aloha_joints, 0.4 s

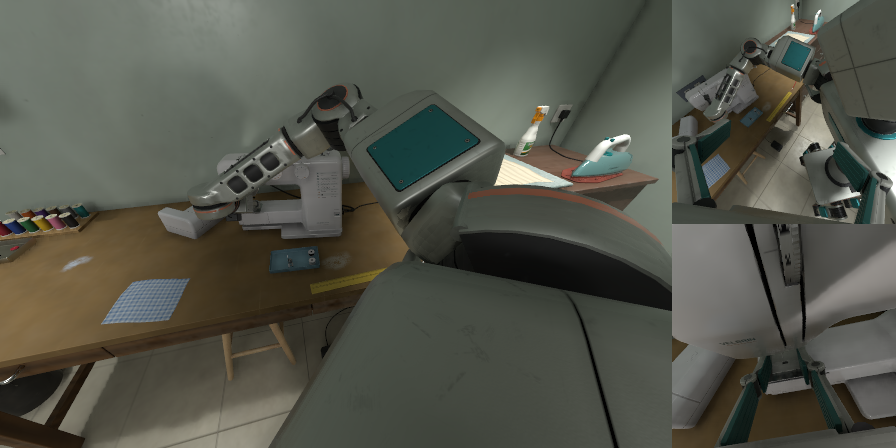R joints 124 35 -134 90 -155 93 92, 764 -471 105, 49 -66 -57, -80 -59 0, 40. L joints 116 25 -31 107 -92 112 -46, 351 42 549, -10 -78 -62, -92 32 -24, 144. Torso joints 176. Camera 168 -74 521, 42 -68 -61, -85 -53 0
[2.028, 0.435, -0.538, 1.865, -1.605, 1.954, -0.809, 1.00, 2.163, 0.608, -2.336, 1.566, -2.710, 1.624, 1.599, 0.28, 0.176]

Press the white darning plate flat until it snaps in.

[2.028, 0.435, -0.538, 1.865, -1.605, 1.954, -0.809, 1.00, 2.173, 0.610, -2.335, 1.569, -2.706, 1.628, 1.591, 0.39, 0.176]
